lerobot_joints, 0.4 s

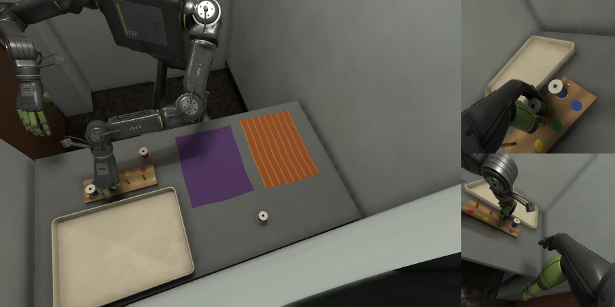R joints 42 65 -40 128 -128 67 -143, 456 -233 953, 14 5 -99, 94 31 15, 96, tips 15 -12 123, 21 106 124, 4 106 125, -13 107 122, -28 104 102. L joints 61 3 -68 67 21 -84 73, 599 -4 825, -1 1 -100, -96 -27 1, 25, tips 17 -27 124, 24 -68 125, 6 -66 125, -11 -43 57, -22 -42 51. Torso joints 401. Base. Camera 815 409 1703, -46 -1 -89, -20 98 9
{"right_j1.pos": 41.6, "right_j2.pos": 65.4, "right_j3.pos": -39.7, "right_j4.pos": 128.5, "right_j5.pos": -128.0, "right_j6.pos": 67.2, "right_j7.pos": -143.0, "right_grip.pos": 100, "right_thumb_x.pos": 15.0, "right_thumb_y.pos": -12.1, "right_thumb_z.pos": 123.1, "right_index_x.pos": 21.1, "right_index_y.pos": 105.7, "right_index_z.pos": 124.2, "right_middle_x.pos": 4.0, "right_middle_y.pos": 106.3, "right_middle_z.pos": 125.3, "right_ring_x.pos": -12.5, "right_ring_y.pos": 106.7, "right_ring_z.pos": 121.6, "right_little_x.pos": -28.1, "right_little_y.pos": 104.4, "right_little_z.pos": 102.2, "left_j1.pos": 60.6, "left_j2.pos": 3.3, "left_j3.pos": -68.3, "left_j4.pos": 67.2, "left_j5.pos": 20.6, "left_j6.pos": -83.9, "left_j7.pos": 72.7, "left_grip.pos": 26, "left_thumb_x.pos": 16.6, "left_thumb_y.pos": -26.6, "left_thumb_z.pos": 124.4, "left_index_x.pos": 23.7, "left_index_y.pos": -68.3, "left_index_z.pos": 124.9, "left_middle_x.pos": 5.6, "left_middle_y.pos": -65.5, "left_middle_z.pos": 125.1, "left_ring_x.pos": -10.6, "left_ring_y.pos": -43.3, "left_ring_z.pos": 56.5, "left_little_x.pos": -22.3, "left_little_y.pos": -41.5, "left_little_z.pos": 51.4, "t1.pos": 401.1, "forward.pos": 0.0, "left.pos": 0.0, "turn_left.pos": 0.0}

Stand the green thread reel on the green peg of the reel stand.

{"right_j1.pos": 41.6, "right_j2.pos": 65.4, "right_j3.pos": -39.7, "right_j4.pos": 128.5, "right_j5.pos": -128.0, "right_j6.pos": 67.2, "right_j7.pos": -143.0, "right_grip.pos": 100, "right_thumb_x.pos": 14.9, "right_thumb_y.pos": -12.0, "right_thumb_z.pos": 123.1, "right_index_x.pos": 21.1, "right_index_y.pos": 105.6, "right_index_z.pos": 124.3, "right_middle_x.pos": 3.9, "right_middle_y.pos": 106.3, "right_middle_z.pos": 125.3, "right_ring_x.pos": -12.6, "right_ring_y.pos": 106.7, "right_ring_z.pos": 121.6, "right_little_x.pos": -28.2, "right_little_y.pos": 104.3, "right_little_z.pos": 102.2, "left_j1.pos": 59.7, "left_j2.pos": 3.1, "left_j3.pos": -68.6, "left_j4.pos": 66.2, "left_j5.pos": 19.8, "left_j6.pos": -82.5, "left_j7.pos": 72.9, "left_grip.pos": 29, "left_thumb_x.pos": 16.7, "left_thumb_y.pos": -24.0, "left_thumb_z.pos": 124.5, "left_index_x.pos": 23.7, "left_index_y.pos": -70.3, "left_index_z.pos": 125.0, "left_middle_x.pos": 5.7, "left_middle_y.pos": -67.7, "left_middle_z.pos": 125.3, "left_ring_x.pos": -10.8, "left_ring_y.pos": -43.3, "left_ring_z.pos": 56.4, "left_little_x.pos": -22.0, "left_little_y.pos": -41.5, "left_little_z.pos": 51.6, "t1.pos": 401.1, "forward.pos": 0.0, "left.pos": 0.0, "turn_left.pos": 0.0}
